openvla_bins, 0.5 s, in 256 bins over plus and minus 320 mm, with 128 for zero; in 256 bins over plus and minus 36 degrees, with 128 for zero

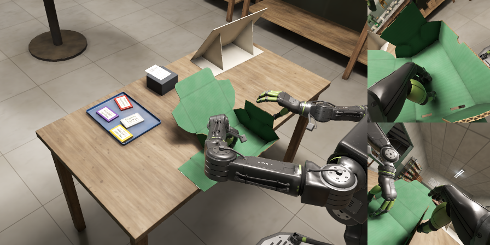R 342 -56 1467, -72 26 65, -58 -73 -35, 85, tips 14 -3 125, 21 97 125, 4 97 125, -12 97 122, -28 98 106. L 188 111 1497, -10 77 64, -61 46 -64, 29, tips 15 -25 125, 21 -69 126, 5 -69 125, -12 -70 121, -28 -72 109. Base. Camera 1921, 5 -72 -69

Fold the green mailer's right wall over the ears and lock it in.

124 130 125 128 128 127 221 129 128 128 128 128 128 128 128 128 128 128 128 128 128 128 128 128 128 128 128 128 87 128 128 128 128 128 128 128 128 128 128 128 128 128 128 128 128 128 128
